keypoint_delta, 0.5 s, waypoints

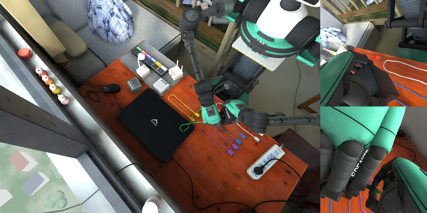R 251 778 264, 27 96 4, 20 -1 -98, 0, tips 18 35 106, 19 53 108, 6 46 61, -11 44 55, -22 43 49. L 325 732 283, 0 100 0, 11 0 -99, 59, tips 14 -9 124, 21 -83 125, 4 -83 125, -13 -83 122, -27 -83 109. Base. Camera 878, -3 91 41, 100 3 0

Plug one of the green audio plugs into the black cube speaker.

R500500500500500505502499496t502512495i504486488m500500500r501499501l500499501 L500499500498500516502500486t505441477i499534492m501518496r501509499l500502500 B500500500
